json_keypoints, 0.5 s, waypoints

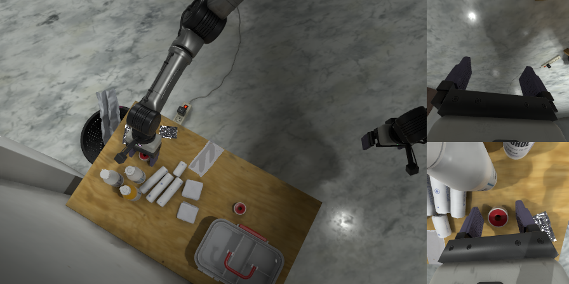R 458 -690 23, 39 -18 -90, -42 -91 0, 63. L 447 40 90, 0 0 -100, 0 -100 0, 94. Base. Camera 693 -465 1054, -26 0 -97, 2 100 -1
{"right": {"points": [411.1, -668.4, 131.5, 475.7, -652.8, 23.3, 440.7, -728.1, 23.3]}, "left": {"points": [446.7, 40.1, 210.3, 446.7, -16.9, 90.3, 446.6, 97.1, 90.3]}, "base": [0.0, 0.0, 0.000]}

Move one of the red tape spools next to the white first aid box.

{"right": {"points": [411.3, -668.1, 131.5, 467.4, -671.0, 23.3, 449.0, -709.8, 23.3]}, "left": {"points": [446.8, 40.2, 210.3, 446.8, -16.8, 90.3, 446.8, 97.2, 90.3]}, "base": [0.0, 0.1, 0.000]}
